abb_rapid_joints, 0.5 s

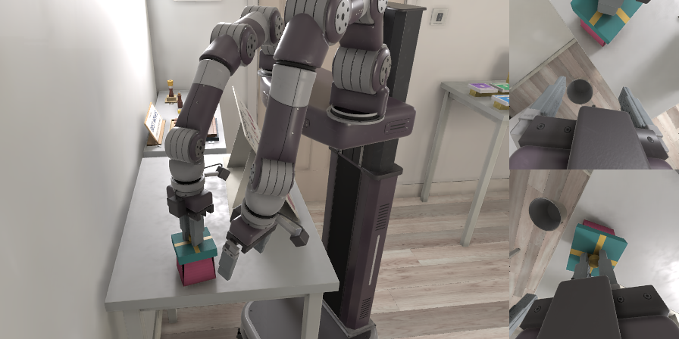R joints -43 71 12 48 0 48 16, 458 179 104, 0 1 -100, 44 -90 -1, 19. L joints 30 23 61 77 43 26 -133, 391 305 118, 14 -26 -95, -89 -46 0, 94. Torso joints 824. Base. Camera 636 896 663, -37 -80 -47, -91 41 1
T_ROB_R: MoveAbsJ [-42.6,71.3,12.5,47.6,0.5,48.2,16.2], vmax, fine, tool0;
T_ROB_R: g_MoveTo 18.7;
T_ROB_L: MoveAbsJ [30.1,23.0,60.6,77.4,43.0,25.8,-133.0], vmax, fine, tool0;
T_ROB_L: g_MoveTo 94.0;
Set_torso [824.5];
Set_base [0.0,0.0,0.0];

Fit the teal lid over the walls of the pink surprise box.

T_ROB_R: MoveAbsJ [-42.6,73.6,12.2,46.0,0.5,47.7,16.2], vmax, fine, tool0;
T_ROB_R: g_MoveTo 16.0;
